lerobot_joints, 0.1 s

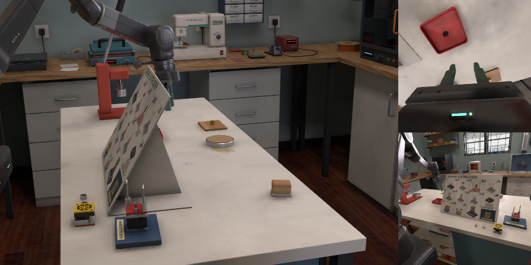R joints -31 54 61 -5 61 48, 656 260 102, 10 -3 -99, 26 96 0, 44. Torso joints 444. Base. Camera 504 -1413 519, 14 95 -29, 99 -15 -2
{"j1.pos": -30.7, "j2.pos": 54.0, "j3.pos": 60.8, "j4.pos": -4.8, "j5.pos": 60.9, "j6.pos": 48.2, "grip.pos": 40, "t1.pos": 443.6, "forward.pos": 0.0, "left.pos": 0.0, "turn_left.pos": 0.0}

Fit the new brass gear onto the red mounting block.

{"j1.pos": -30.5, "j2.pos": 59.4, "j3.pos": 50.5, "j4.pos": -6.4, "j5.pos": 62.9, "j6.pos": 42.1, "grip.pos": 40, "t1.pos": 443.6, "forward.pos": -0.1, "left.pos": -0.2, "turn_left.pos": 0.0}
